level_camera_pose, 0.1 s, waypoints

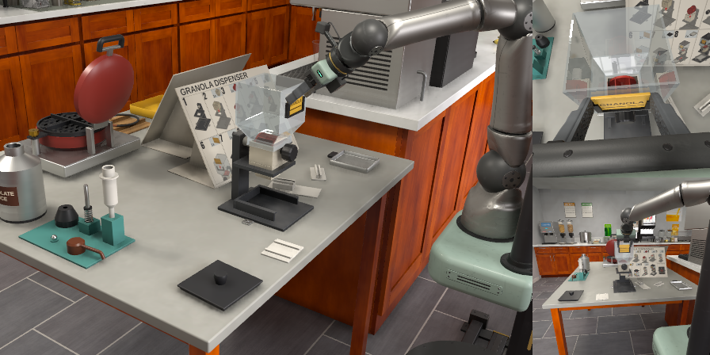R 94 380 1346, -61 70 38, 53 0 85, 69. Base. Camera 709, 2 41 91, 100 -4 0
R524595586439570538553500585069 B500500500

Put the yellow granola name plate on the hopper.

R524595586439569538553500585085
